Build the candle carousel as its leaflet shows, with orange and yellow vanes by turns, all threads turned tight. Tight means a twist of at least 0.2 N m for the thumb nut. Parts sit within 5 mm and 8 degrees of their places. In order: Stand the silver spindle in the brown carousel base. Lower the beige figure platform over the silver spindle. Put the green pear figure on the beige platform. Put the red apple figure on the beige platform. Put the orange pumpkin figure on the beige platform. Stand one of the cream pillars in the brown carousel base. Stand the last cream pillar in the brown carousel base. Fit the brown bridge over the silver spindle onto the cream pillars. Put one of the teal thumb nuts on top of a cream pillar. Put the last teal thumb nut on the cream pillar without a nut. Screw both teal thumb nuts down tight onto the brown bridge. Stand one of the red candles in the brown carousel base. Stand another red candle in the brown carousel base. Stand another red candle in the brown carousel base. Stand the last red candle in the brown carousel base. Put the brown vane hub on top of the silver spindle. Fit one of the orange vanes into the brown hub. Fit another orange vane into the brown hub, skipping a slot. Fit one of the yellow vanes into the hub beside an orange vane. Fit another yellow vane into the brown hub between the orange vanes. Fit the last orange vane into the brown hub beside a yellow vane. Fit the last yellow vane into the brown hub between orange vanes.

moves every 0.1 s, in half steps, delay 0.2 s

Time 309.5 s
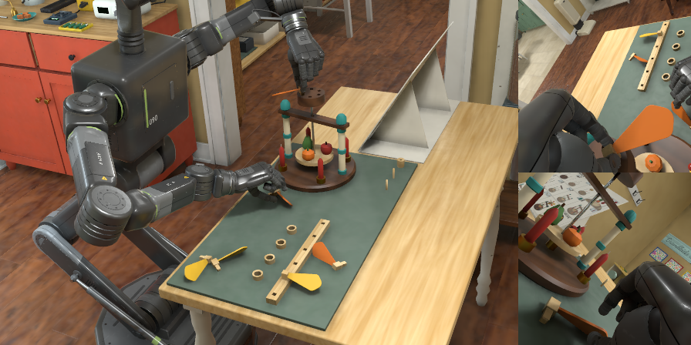C531 R494732600559579514571440537010t515529624i515564625m507543574r490540566l479539560e408685519 L514676637498600497463502593001t516465624i516444626m506455563r490457556l478458551e503648737

R502502500t500503500i501496500
Ri501496500
Rt500503500i500496500
Rt500503500i500496500
Ri500496500
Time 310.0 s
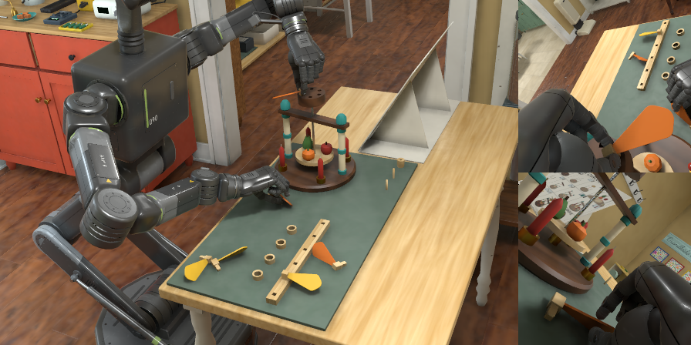C531 R497734600559579514571440537001t515534624i516558625m507543574r490540566l479539560e410688520 L514677637498600497463502593001t516465624i516444626m506455563r490457556l478458551e503649737

Rt500503500i501496500
Rt500503501i501496500
hold
Rt500501499
Rt501506497i501493497m500500499r500500499l500500499
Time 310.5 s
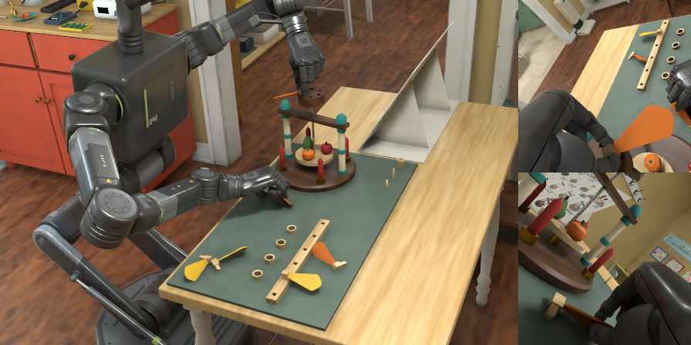C531 R497734600559579514571440537000t515537625i517553626m506543574r490540566l479539560e410688520 L514677637498600497463502593001t516465624i516444626m506455563r490457556l478458551e503649737

R498496500t501512495i502488495m500500497r500500497l501500497
R498480502t501514495i502487494
R498462502m500500497r500500497l501501497e509466496
R498456500m500500497r500500497e507460493
R498460500m500500497l500500498e505468495
